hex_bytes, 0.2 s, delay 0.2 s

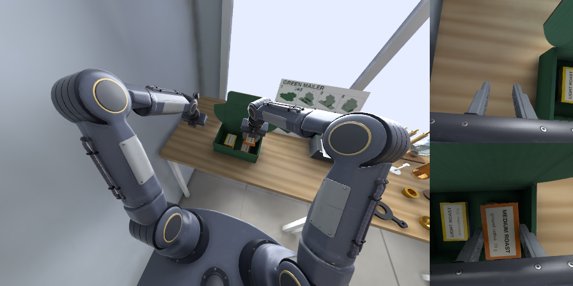R 183 561 471, 7 98 19, 96 0 -30, 54. L -83 546 548, 13 90 41, 95 0 -31, 35. Base. Camera 1446, 0 79 61, 100 0 0

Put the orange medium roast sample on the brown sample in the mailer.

7C57FF9158057F780887E8018057FF800800800AEE800800800
